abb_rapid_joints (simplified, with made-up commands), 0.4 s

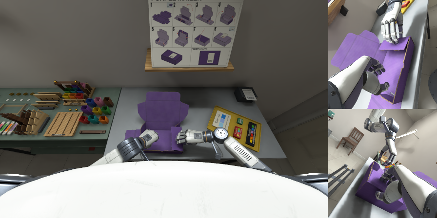R joints -11 40 -25 103 104 -56 -94, 306 -109 875, 3 52 -85, 3 85 52, 34, tips 15 23 124, 21 71 126, 4 73 126, -12 71 122, -28 74 109. L joints -8 33 -47 133 2 -67 14, 297 69 907, 6 8 -100, -74 68 1, 33, tips 15 -23 124, 22 -70 125, 4 -70 125, -13 -71 121, -28 -73 110. Torso joints 850. Base. Head 0 57. Camera 119 0 1548, 54 0 -84, 0 -100 0
T_ROB_R: MoveAbsJ [-10.6,39.9,-25.2,102.9,104.5,-56.0,-94.2], v10, fine, tool0;
T_ROB_R: g_MoveTo 33.9;
T_ROB_R: Set_thumb [15.4,23.0,124.4];
T_ROB_R: Set_index [20.9,71.4,125.8];
T_ROB_R: Set_middle [3.7,72.5,125.9];
T_ROB_R: Set_ring [-12.4,71.1,121.7];
T_ROB_R: Set_little [-27.9,73.6,109.2];
T_ROB_L: MoveAbsJ [-8.3,33.3,-47.1,132.8,1.5,-67.2,13.9], v10, fine, tool0;
T_ROB_L: g_MoveTo 32.5;
T_ROB_L: Set_thumb [15.2,-22.8,124.1];
T_ROB_L: Set_index [21.5,-70.4,125.3];
T_ROB_L: Set_middle [4.2,-70.2,124.9];
T_ROB_L: Set_ring [-12.5,-71.1,121.4];
T_ROB_L: Set_little [-27.6,-73.1,109.5];
Set_torso [849.8];
Set_base [0.0,0.0,0.0];
Set_head [-0.1,57.3];

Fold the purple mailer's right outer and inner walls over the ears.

T_ROB_R: MoveAbsJ [-10.5,39.8,-25.3,102.4,104.2,-55.9,-94.2], v10, fine, tool0;
T_ROB_R: g_MoveTo 31.8;
T_ROB_R: Set_thumb [15.4,23.5,124.3];
T_ROB_R: Set_index [20.9,71.6,125.6];
T_ROB_R: Set_middle [3.7,68.5,124.9];
T_ROB_R: Set_ring [-12.4,71.4,121.8];
T_ROB_R: Set_little [-27.8,73.4,109.2];
T_ROB_L: MoveAbsJ [0.3,45.6,-48.2,129.8,17.9,-51.9,-0.1], v150, fine, tool0;
T_ROB_L: g_MoveTo 32.3;
T_ROB_L: Set_thumb [15.9,-22.5,124.0];
T_ROB_L: Set_index [21.5,-70.3,125.4];
T_ROB_L: Set_middle [4.2,-70.4,124.9];
T_ROB_L: Set_ring [-12.5,-70.7,121.9];
T_ROB_L: Set_little [-27.5,-73.3,109.5];
